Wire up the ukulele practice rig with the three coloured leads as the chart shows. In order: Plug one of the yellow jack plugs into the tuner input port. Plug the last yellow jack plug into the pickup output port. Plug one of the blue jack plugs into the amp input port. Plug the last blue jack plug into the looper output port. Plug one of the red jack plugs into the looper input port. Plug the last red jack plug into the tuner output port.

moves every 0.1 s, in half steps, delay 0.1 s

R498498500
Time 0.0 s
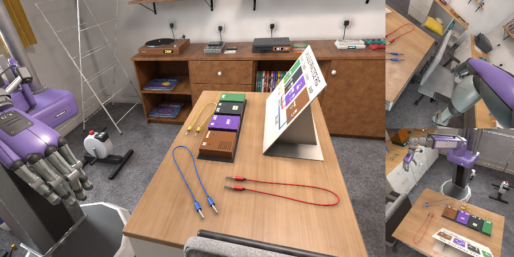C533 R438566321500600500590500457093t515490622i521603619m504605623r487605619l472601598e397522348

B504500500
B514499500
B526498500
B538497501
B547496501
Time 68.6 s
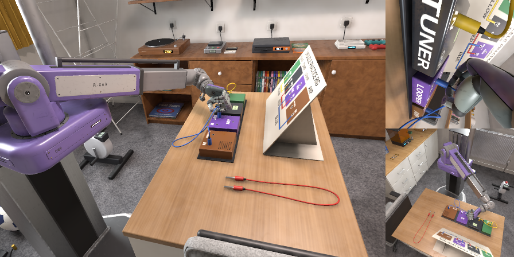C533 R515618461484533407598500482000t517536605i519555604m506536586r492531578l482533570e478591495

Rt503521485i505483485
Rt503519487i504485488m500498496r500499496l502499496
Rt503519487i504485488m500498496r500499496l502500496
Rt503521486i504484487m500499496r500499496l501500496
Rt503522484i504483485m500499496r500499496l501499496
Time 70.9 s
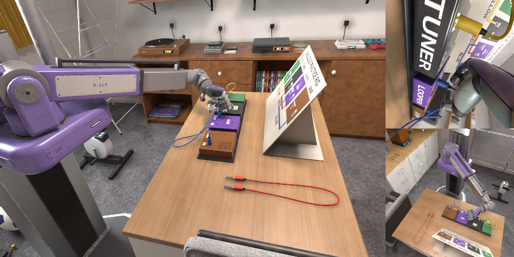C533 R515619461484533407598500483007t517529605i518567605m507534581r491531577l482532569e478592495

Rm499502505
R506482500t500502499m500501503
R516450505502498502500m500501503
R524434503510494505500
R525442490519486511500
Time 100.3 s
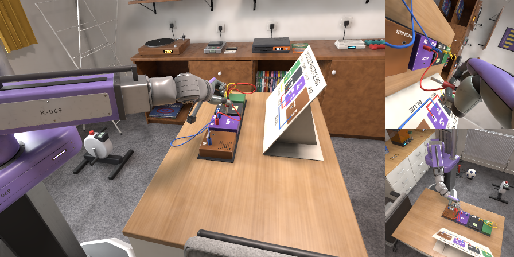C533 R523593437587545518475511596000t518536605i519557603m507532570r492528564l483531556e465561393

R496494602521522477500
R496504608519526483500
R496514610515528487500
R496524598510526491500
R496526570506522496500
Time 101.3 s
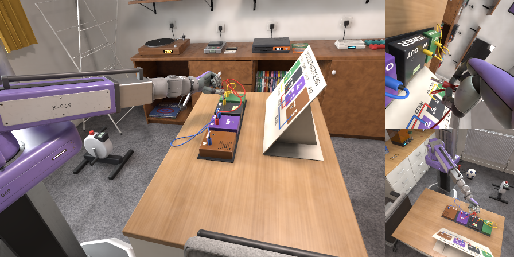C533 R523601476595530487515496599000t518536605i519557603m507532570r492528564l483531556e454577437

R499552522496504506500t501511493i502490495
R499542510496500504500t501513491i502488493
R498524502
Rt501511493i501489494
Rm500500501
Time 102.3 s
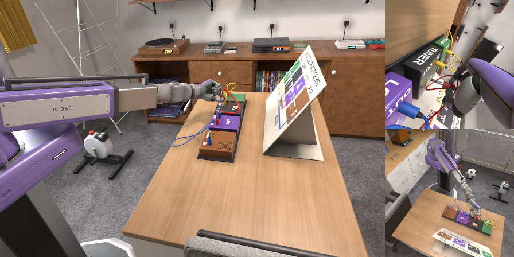C533 R523612480593532484517500598000t517536605i519558604m507532570r492529564l483531556e454585445

hold
hold
hold
R496502502504500500500
R494508506506500502500
R496512506
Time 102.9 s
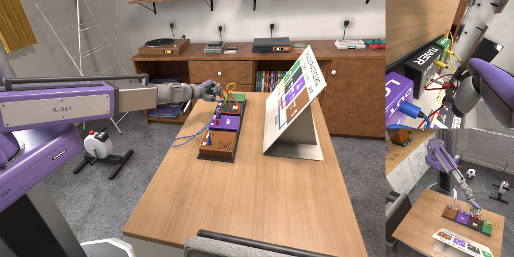C533 R523613480593533484517499598000t517536605i519558604m507532570r492529564l483531556e454586444

R498512502
R498512498
R498512496
R500514496
R500516494
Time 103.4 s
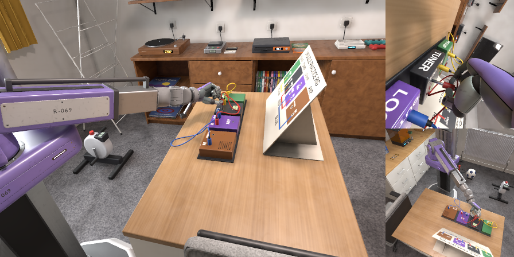C533 R522616481593533485517497598000t517536605i519558604m507532570r492529564l483531556e454589445

R500518494
R500522494t503512493i503488492
R502524496t503514491i503486490
R500522498t503516490i503484489
R500524498t504518488i504483488
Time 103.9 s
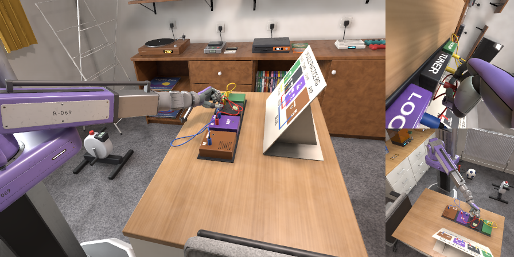C533 R522621481593533485517497598000t516536605i519558604m507532570r492529564l483531556e454593445

R502524498t506520487i504482487
Rt507522485i504481485
R502508498
hold
hold
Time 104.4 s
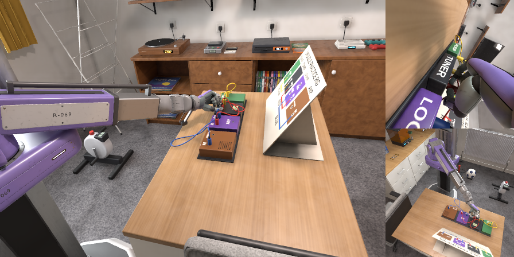C533 R522624480593534485517497598000t515536604i519557603m507532570r492529564l483531556e454596445

R502506498
R500508498
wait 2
R500504498t505517489i503485489
R500500498t502506497i501494497r500500499
Rt500499500i500501500r500500501l501500500
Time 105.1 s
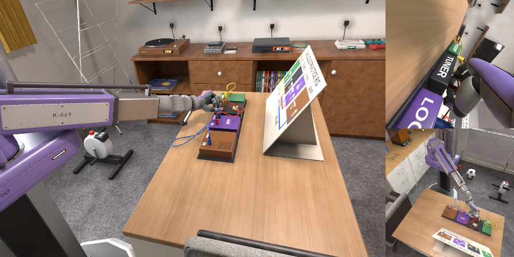C533 R522625480593534484517497598000t515537605i519557603m507532570r492529564l483531556e454596445

Rr499500500l500500499
Rt500499500i500501500r500500499l499500500
Rt500499500r500500499l500500501
Rt500496501i499503501l500500501
Rt501492500i499508502m500500504r500500503l501499504
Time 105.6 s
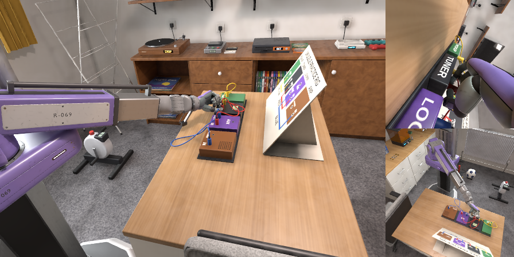C533 R522625480593534485517497598000t514535605i519559603m507532570r492529564l483531555e454596445

Rt502492501i498509502m500501507l500499507
Rt503497499i499506501m500500509r499501509l500500507
Rt502501499i500501500m500502511l499502511
R494492500m500503508
R484484501r500501503
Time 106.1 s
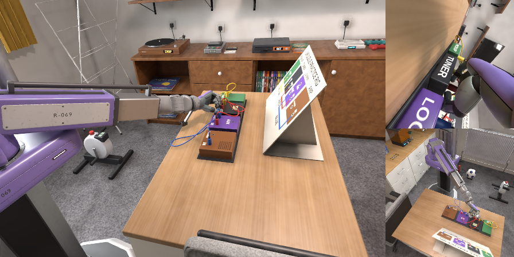C533 R522625480593534485517497598007t517528604i518568605m507533582r492530574l482531566e454596444

R474476501i500499500m499501503r500501503
R470472504m499501503l500501502
R478478501l500501502
R490488499m500501501
hold
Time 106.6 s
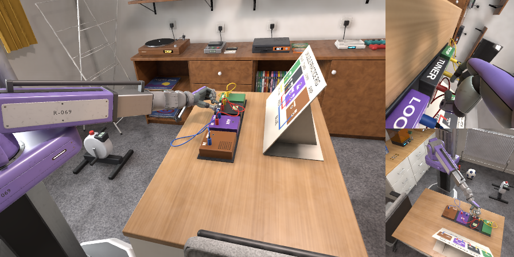C533 R516620481593534485517497598007t517529604i518567605m506536586r492531578l482532570e449592445

hold
R496496500
R478476507t500496500i499504500
R459454516502500498500t500492502i499507500
R445438527504496496500t499490502i498510500
R442430535508490494500i499508500
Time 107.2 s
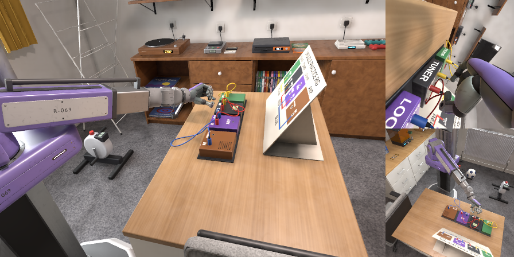C533 R512615483593533485517497598012t517526604i517570605m506536587r492531578l481532570e445588446

R442428539510486491500
R444426543510484491500
R446426545510484491500
R447428547510486491500
R450436543508488494500
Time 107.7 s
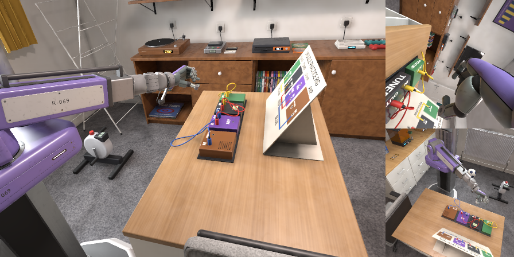C533 R497596495596528498505489599023t516519606i516578605m506536587r492531578l481532570e433576448

R458442536506490494500
R475464521504494496500
hold
hold
hold
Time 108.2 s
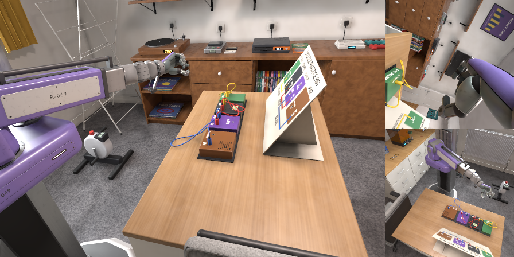C533 R488584503597524506498484599023t516519606i516578605m506536587r492531578l481532570e427569452

hold
hold
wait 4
R498498498
hold
hold
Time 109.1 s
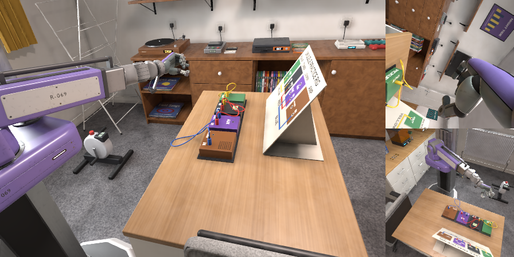C533 R488585503597524506498484599023t516519606i516578605m506536587r492531578l481532570e427569452

hold
hold
hold
hold
hold
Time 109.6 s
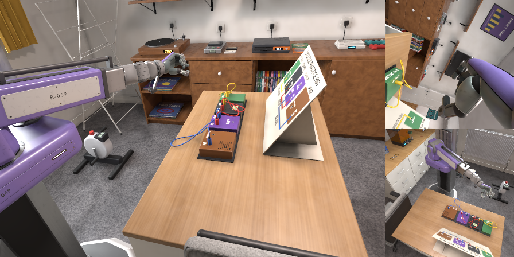C533 R488584503597524506498484599023t516519606i516578605m506536587r492531578l481532570e426569452

done
